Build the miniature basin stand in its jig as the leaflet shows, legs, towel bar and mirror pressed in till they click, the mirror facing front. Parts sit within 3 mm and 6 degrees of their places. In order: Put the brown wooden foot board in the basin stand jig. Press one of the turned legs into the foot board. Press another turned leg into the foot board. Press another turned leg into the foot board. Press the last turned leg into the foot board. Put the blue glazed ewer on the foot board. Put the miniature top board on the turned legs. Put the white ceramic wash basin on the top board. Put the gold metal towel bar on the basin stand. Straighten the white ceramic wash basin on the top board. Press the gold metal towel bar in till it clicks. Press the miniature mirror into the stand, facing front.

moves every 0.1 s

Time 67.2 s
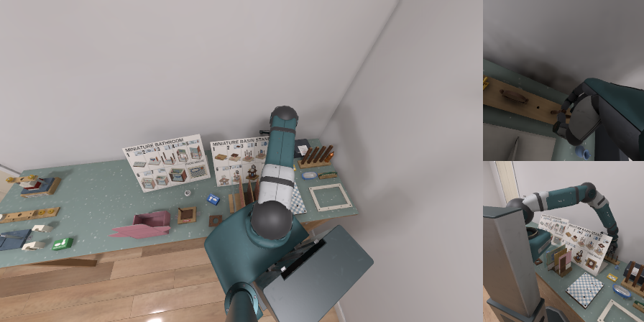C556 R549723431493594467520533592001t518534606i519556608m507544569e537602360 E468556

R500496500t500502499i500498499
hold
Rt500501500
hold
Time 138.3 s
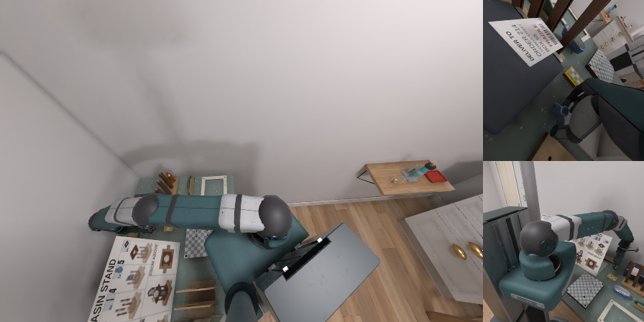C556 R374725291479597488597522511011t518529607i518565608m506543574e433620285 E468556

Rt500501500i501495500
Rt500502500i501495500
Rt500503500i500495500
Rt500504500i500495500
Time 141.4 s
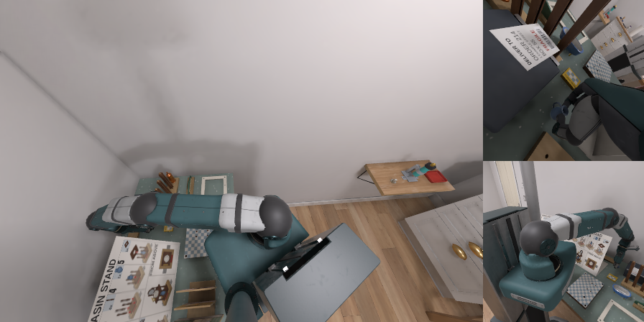C556 R375721291479597488597522511005t518532607i518559609m507545563e433616285 E468556

R502466500
R505463499500500498500
R510462499500500496500
R516464499500500495500
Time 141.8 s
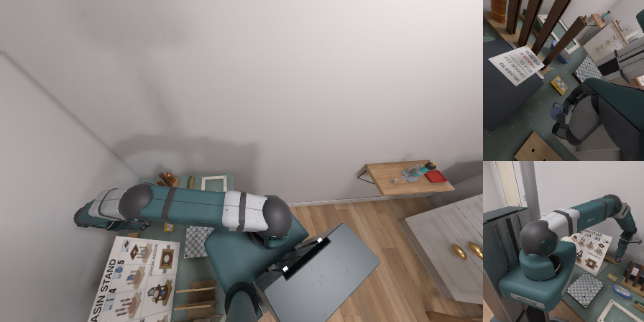C556 R377706291481597488597521511005t518532607i518559609m507545563e435601284 E468556

R520466499500500494500
R522467498500500493500
R523467498500500492500
R523467498500500492500
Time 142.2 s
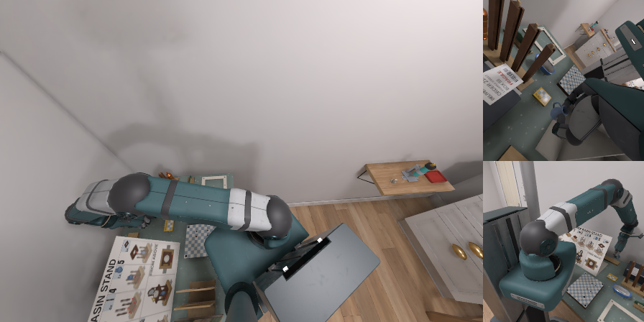C556 R386692290489599488599512510005t518532607i518559609m507545563e438588284 E468556

R523468498500500492500
R523468498500500492500
R522468498500500493500
R521470499500500493500
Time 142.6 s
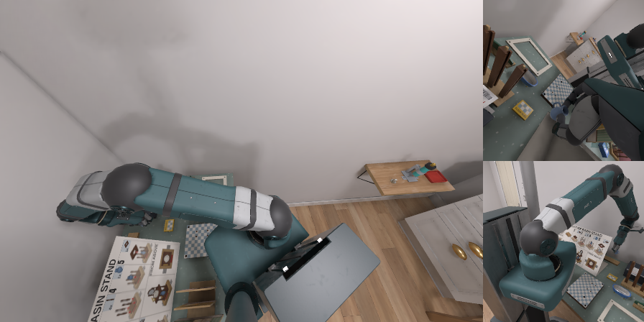C556 R396678289499599488599502510005t518532607i518559609m507545563e443577284 E468556

R518475499500500494500
R513482500500500495500
R507490500
R502497500
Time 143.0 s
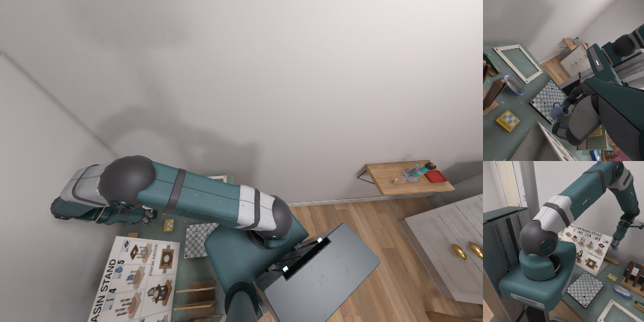C556 R402670288505599487599496510005t518532607i518559609m507545563e446571283 E468556

hold
hold
hold
B497500499
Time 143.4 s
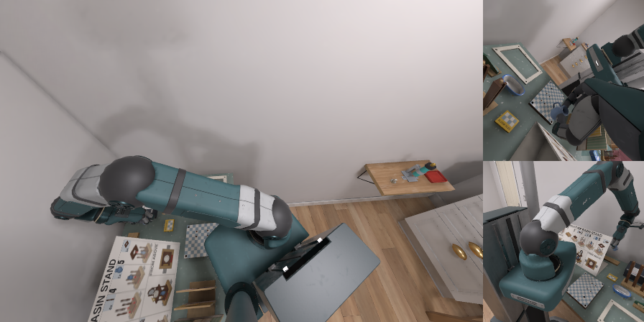C556 R402670288505599487599496510005t518532607i518559609m507545563e446571283 E468556

B490500498
B483500495
B476500490
B470501485
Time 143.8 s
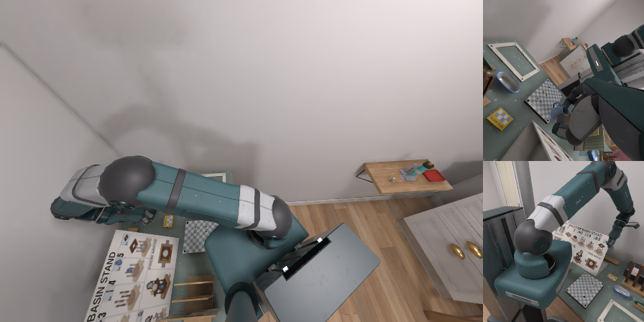C556 R402670288505599487599496510005t518532607i518559609m507545563e447571282 E468556

B463501482
B457502481
B451502481
B446502481
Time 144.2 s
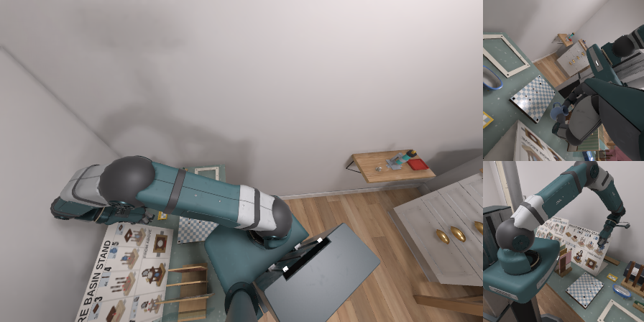C556 R402670288505599487599496510005t518532607i518559609m507545563e446572283 E468556

B441503482
B437503481
B434503484
B430503485
